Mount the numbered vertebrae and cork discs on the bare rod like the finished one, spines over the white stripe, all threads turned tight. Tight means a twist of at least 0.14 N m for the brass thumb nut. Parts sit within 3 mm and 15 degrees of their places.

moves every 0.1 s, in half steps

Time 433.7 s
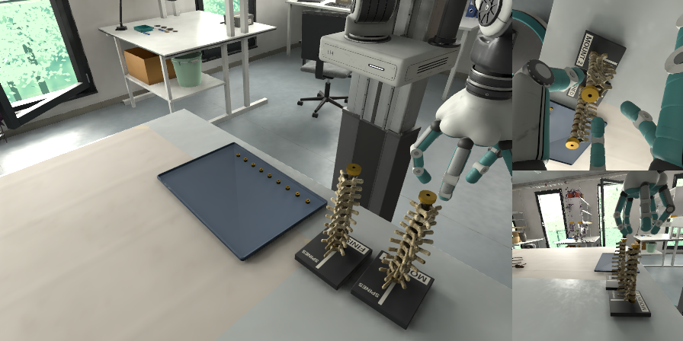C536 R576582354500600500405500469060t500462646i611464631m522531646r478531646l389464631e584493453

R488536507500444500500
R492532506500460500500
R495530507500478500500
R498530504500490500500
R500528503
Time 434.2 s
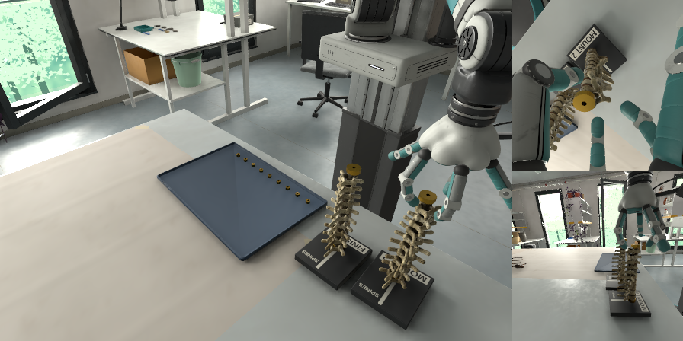C536 R574592355500600501420501440060t500462646i611464631m522531646r478531646l388464631e582496452

R500528503
R501528504
R501530504
R501526504t500501500m499499500r501499500l499499499
R500514503t500505500m497496500r503496500
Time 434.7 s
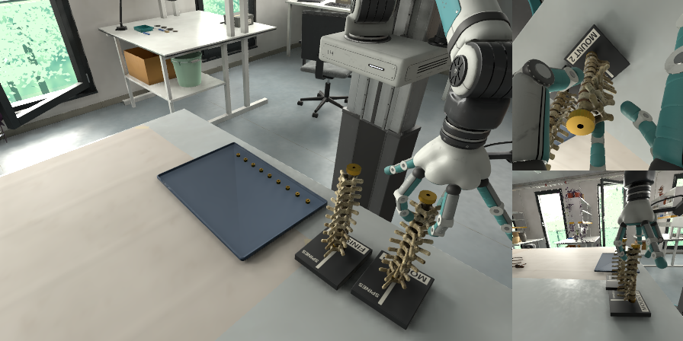C536 R574600355500600501420501440060t500462646i611464631m522530646r478531646l388464630e582499450

Rt500508500m495494500r505493500
Rt500511500m494492500r506491500l499500499
R501498504t500502500i501500499m499499500r501498500
Rt500507498i499500500m496494498r504495498l501501501
Rt500512494i497501503m494491495r506491495l504501503
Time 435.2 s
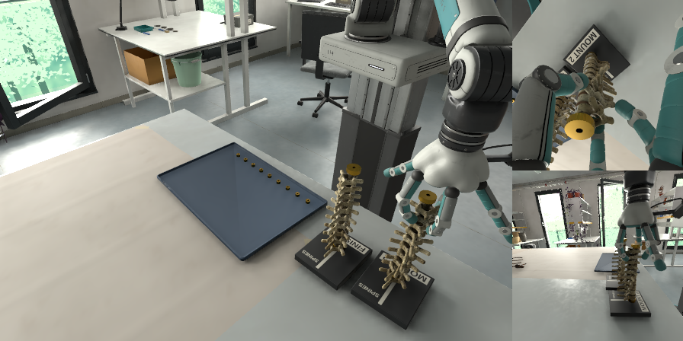C536 R574601355500600500420501440045t500470647i611464631m518525647r482524647l389464631e582499449

Rt500516493i495502505m492488494r508488494l506502505
Rt500514493i494502505l507502505
Rt500514493i494502505m492490495r508488494l504502503
Rl502501502
Ri496501503r507488495
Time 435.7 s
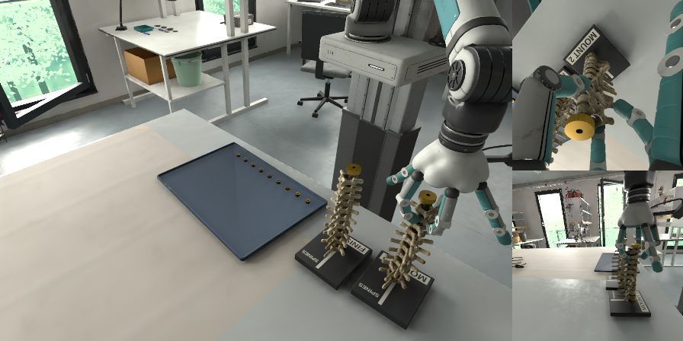C536 R574601355500600500420501440040t500472645i602467638m517522645r484523646l401468641e582499449

Rt500514494l499499499
R500496503500502500500
R500496503500512500500
R498496504500522500500l502501501
R497496503498526501500
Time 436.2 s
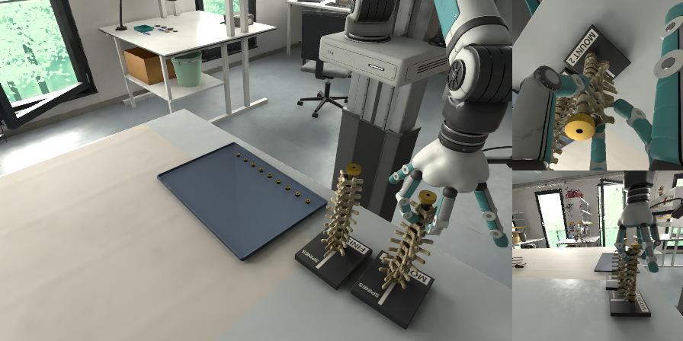C536 R574601355500600500417501444040t500472646i600467640m517522645r485523646l400467640e582499449

R497498503498524501500t500515493m491492495r505488494l503501502
R497498503500518500500l504501502
R497498503500512500500
R497498503500508500500m490493496r504487494
R498498504500506500500l503501501
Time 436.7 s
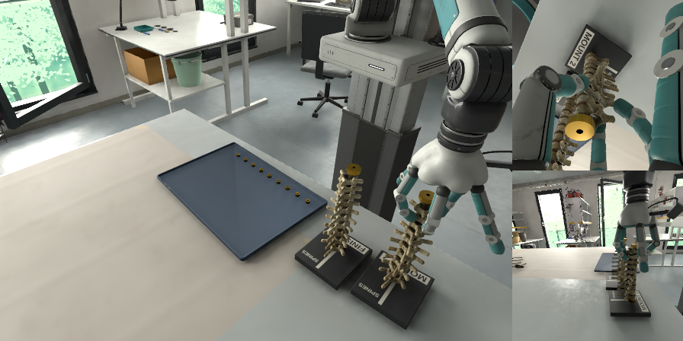C536 R573601355500600500409500459040t500471646i600467640m517521645r485523646l406469643e582500449

R498498504499506498500
R498498504500508500500r504487495l503501502
R498498504500508500500l503501501
R498498504500508500500
R498498504500508500500m489494495r503486494
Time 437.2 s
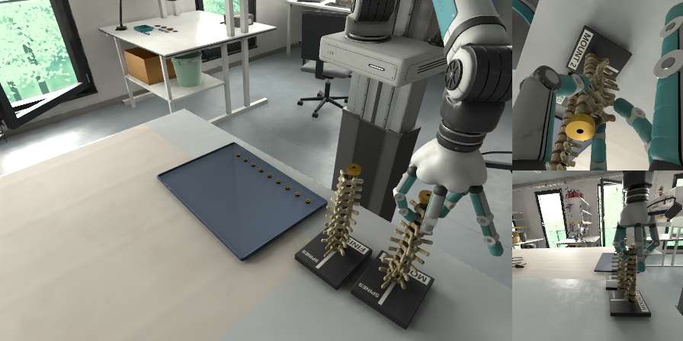C536 R573601355500600500407500464040t500471646i600467640m518521646r485523646l410471645e582499450

R498498504500506500500
R498498504500508500500
R498498504500508500500
R498498504500508500500
R497500505500508500500
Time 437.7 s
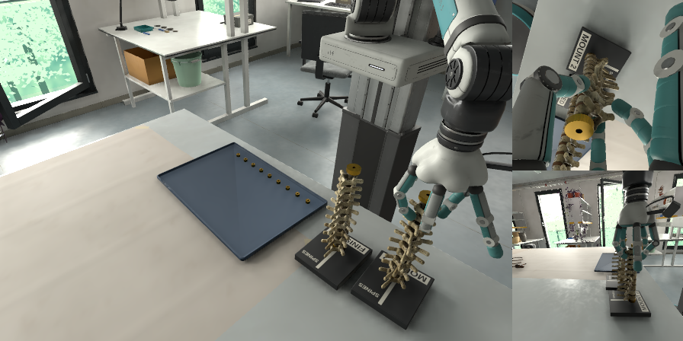C536 R573600354501600500405500469038t500472646i600467640m515520645r484523646l411471645e582499450

R496502508501506502500t500510495m496499499r502487495
R498504510501506502500t500507497i501500499m499502501r501489496l497499499
R498504510501506502500i502499498l496499498
R498502510501506502500
R498504510500506500500i504499497r500489496l496499498
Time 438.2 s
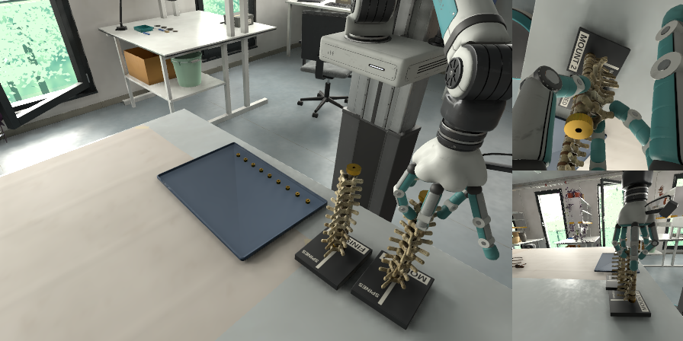C536 R572600354500600499403500476036t500473645i598468641m512521644r485522646l408470643e582499450

R496504508500506500500t500509496m500499500r499489496
R496502508503506500500
R496502508501506502500t500510496m499494498
R498502510501506502500t500511495m499494497r498488496l501500500
R498502510501506502500
